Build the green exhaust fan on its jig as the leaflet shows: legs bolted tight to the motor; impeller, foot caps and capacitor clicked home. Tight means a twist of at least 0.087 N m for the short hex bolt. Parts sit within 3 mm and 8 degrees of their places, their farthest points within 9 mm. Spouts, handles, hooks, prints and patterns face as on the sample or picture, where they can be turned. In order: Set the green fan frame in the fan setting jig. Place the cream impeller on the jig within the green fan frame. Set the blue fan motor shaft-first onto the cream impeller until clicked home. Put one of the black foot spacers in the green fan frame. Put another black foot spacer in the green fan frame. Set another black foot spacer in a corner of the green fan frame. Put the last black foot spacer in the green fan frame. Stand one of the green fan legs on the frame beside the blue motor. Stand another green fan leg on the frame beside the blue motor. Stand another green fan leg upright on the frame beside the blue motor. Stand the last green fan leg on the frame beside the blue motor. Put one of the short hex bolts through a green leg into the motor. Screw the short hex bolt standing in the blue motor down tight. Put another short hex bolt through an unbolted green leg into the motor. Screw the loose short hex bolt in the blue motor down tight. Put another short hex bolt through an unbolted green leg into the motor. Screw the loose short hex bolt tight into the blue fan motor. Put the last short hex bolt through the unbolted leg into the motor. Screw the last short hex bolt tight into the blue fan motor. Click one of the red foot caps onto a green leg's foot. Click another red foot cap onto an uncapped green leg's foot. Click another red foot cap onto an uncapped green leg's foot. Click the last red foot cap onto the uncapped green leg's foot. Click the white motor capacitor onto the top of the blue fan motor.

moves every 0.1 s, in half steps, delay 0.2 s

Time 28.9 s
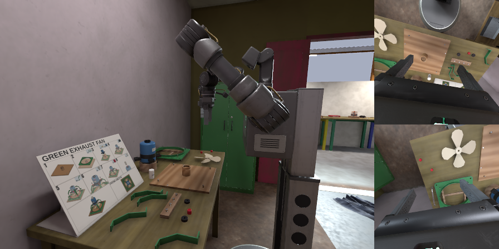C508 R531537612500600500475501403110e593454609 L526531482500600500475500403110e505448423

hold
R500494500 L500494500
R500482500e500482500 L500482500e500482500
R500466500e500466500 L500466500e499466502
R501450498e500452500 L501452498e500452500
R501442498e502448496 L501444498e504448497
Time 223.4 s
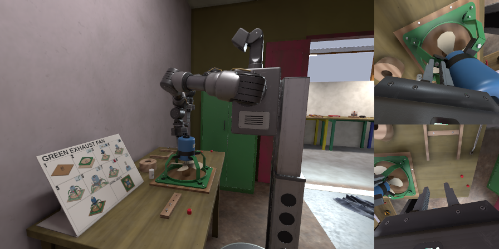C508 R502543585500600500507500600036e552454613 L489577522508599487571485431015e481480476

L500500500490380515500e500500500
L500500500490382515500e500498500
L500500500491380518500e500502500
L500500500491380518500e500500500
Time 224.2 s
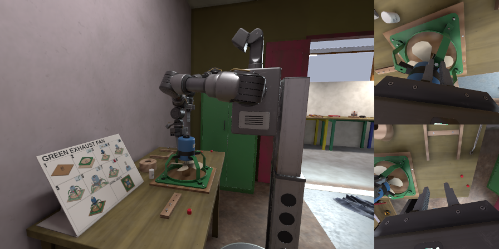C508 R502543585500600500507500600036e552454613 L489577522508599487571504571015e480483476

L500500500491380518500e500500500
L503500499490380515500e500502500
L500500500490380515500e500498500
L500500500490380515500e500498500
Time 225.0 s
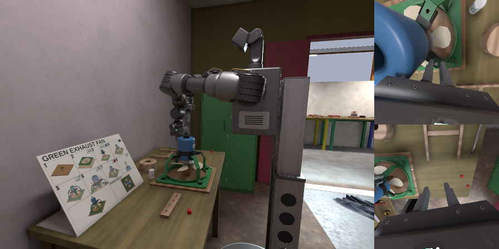C508 R502543585500600500507500600036e552454613 L489577522508599487416514553015e480483476

L500502500490380515500e498504499
L500502500491378518500e500502500
L500502500491378518500
L500500500492388516493
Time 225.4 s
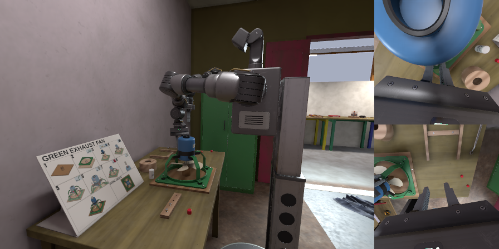C508 R502543585500600500507500600036e552454613 L489577522508599486404504474015e480483476

L501500498494428508500
hold
L500500500500498500500
hold
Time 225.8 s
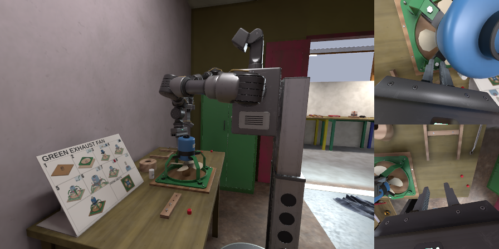C508 R502543585500600500507500600036e553454613 L489578522508599486445493417011e480487475

hold
hold
hold
L500500500503546495500
L500500500508592488500e508472506
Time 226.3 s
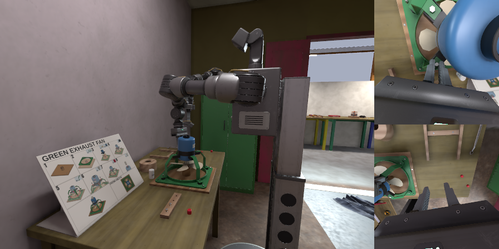C508 R502543585500600500507500600036e552454613 L489578522508599487446493416010e480487475

L500500500510618485500
L500500500509618482500
L501500498509618482500
L501500498511620483500
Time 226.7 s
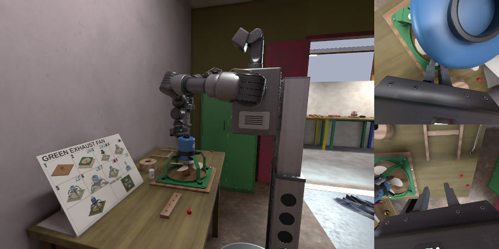C508 R502543585500600500507500600036e552454613 L489578522508599487417499444010e481483476

L501500498510618485500
L501500498510620485500e506490505
L500500500508618484500e500500500
L500500500509620482500e498504499
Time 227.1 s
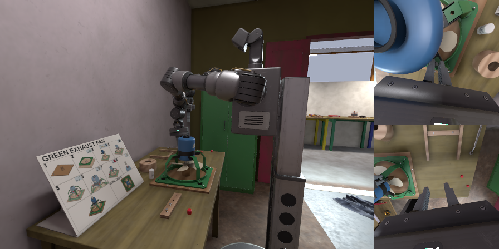C508 R502543585500600500507500600036e552454613 L489578522508599487406512532010e482478477

L500500500509620482500e498504499
L500500500508618484500
L500500500508620484500e500500500
L500500500508622484500
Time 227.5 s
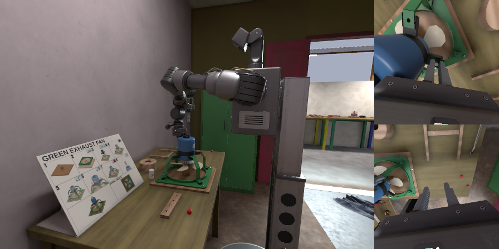C508 R502543585500600500507500600036e552454613 L489578522508599487462515591010e482478477

L500500500509620482500e497500496
L500500500511620483500e496504495
L500500500511618483500
L500500500510620485500e500500500
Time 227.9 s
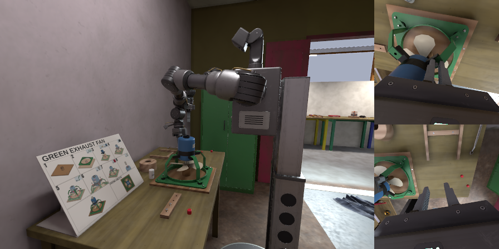C508 R502543585500600500507500600036e552454613 L489578522508599486543509590010e483477478

L500500500508622484500e498506499
L500500500508618484500
L500500500509618482500e500498500
L500500500511620483500e496504495
